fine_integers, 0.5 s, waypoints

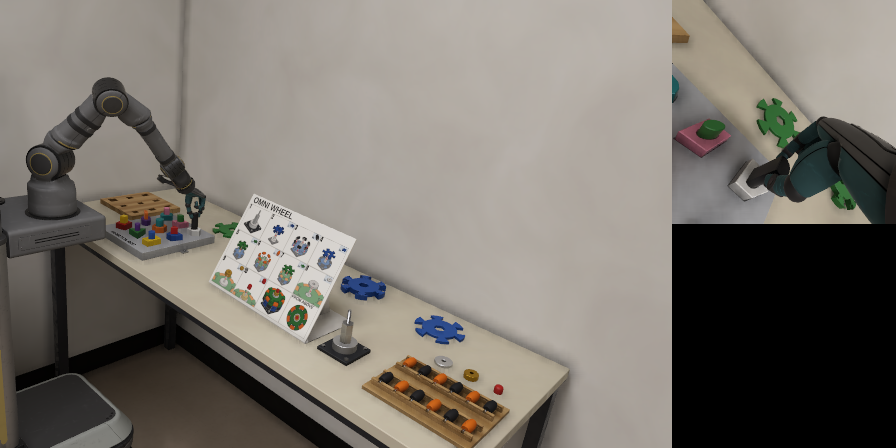R 498 -107 899, 1 -1 -100, 100 0 1, 9, tips 12 24 104, 13 54 105, 6 37 53. Base. Camera -680 -1651 1597, 74 58 -33, 65 -75 13
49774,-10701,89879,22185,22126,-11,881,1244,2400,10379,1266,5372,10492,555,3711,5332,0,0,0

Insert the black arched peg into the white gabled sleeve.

49813,-10640,88458,22245,22196,-108,0,1373,3934,9902,1468,3882,10000,549,3713,5324,-15,22,-1
